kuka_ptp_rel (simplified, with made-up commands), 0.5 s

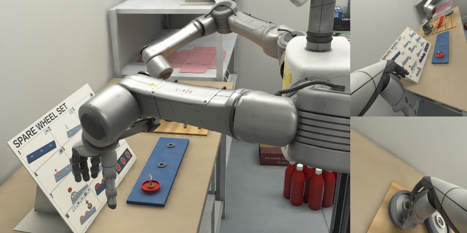R joints 82 71 -95 95 -120 47 -111, 677 -331 34, 2 0 -100, 98 -18 2, 15, tips 16 28 121, 18 72 123, 7 48 71, -11 45 63. L joints 54 112 -48 120 124 -51 -23, 501 443 231, 0 0 -100, -71 70 0, 104, tips 9 10 133, 25 -112 135, 6 -113 135, -11 -113 131. Torso joints 653. Base. Camera 190 1121 708, 20 -89 -41, -98 -20 -4

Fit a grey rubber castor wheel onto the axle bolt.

R: PTP_REL {A1 2.47, A2 -1.14, A3 1.51, A4 5.72, A5 -1.22, A6 6.02, A7 4.87}
R: GRIP(0.4)
R: SET_middle({middle_x 0.0, middle_y 1.0, middle_z -2.9})
R: SET_ring({ring_x 0.0, ring_y 1.5, ring_z -1.7})
L: PTP_REL {A1 -0.03, A2 0.14, A3 -0.04, A4 0.05, A5 0.13, A6 0.10, A7 -0.14}
